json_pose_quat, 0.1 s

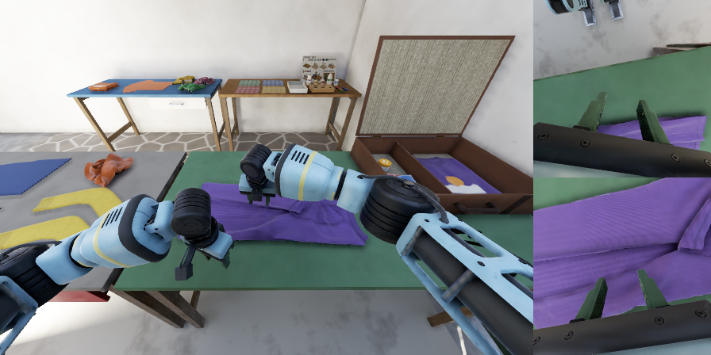R 586 27 900, 21 1 -98, -10 -100 -3, 48. L 384 134 894, 1 -5 -100, 41 91 -4, 47. Base. Head 0 41. Camera 168 0 1378, 75 0 -66, 0 -100 0
{"right": {"position": [0.586, 0.027, 0.900], "rotation": [0.010, -0.993, 0.049, -0.105], "gripper": 0.048}, "left": {"position": [0.384, 0.134, 0.894], "rotation": [0.009, 0.208, 0.978, -0.022], "gripper": 0.047}, "base": [0.000, 0.000, 0.000], "head": [0.000, 0.721]}

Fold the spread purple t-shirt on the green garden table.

{"right": {"position": [0.579, 0.050, 0.898], "rotation": [0.007, -0.994, 0.043, -0.104]}, "left": {"position": [0.361, 0.113, 0.893], "rotation": [0.004, 0.130, 0.991, -0.031]}, "head": [0.000, 0.719]}
